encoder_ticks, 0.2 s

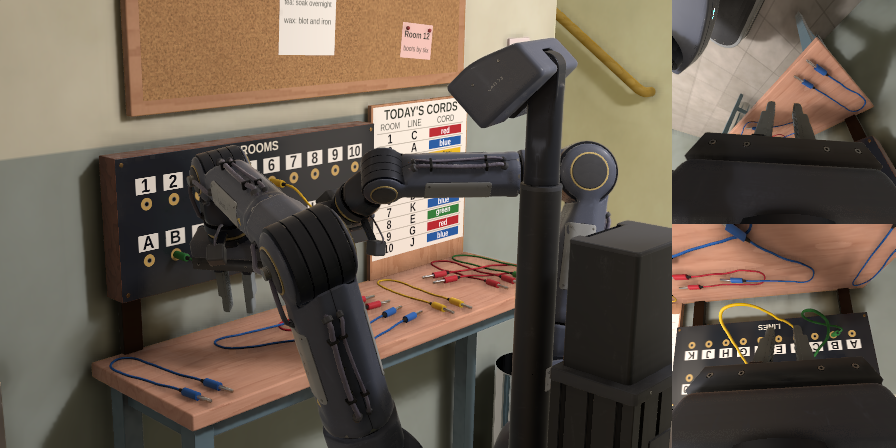R joints -42 7 3 98 -55 58 59, 475 -61 203, 76 1 -65, -1 100 0, 26. L joints 4 0 25 90 -9 83 -35, 392 159 169, 18 -25 -95, 81 58 0, 25. Torso joints 255. Base. Camera -701 1008 630, 70 -67 -24, -69 -72 0
1576,2128,2087,3163,1419,2707,2718,26,2093,2046,2327,3071,1951,2987,1647,25,255,0,0,2048

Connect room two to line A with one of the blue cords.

1576,2127,2087,3164,1419,2707,2718,26,2093,2047,2328,3070,1951,2987,1647,25,255,0,0,2048
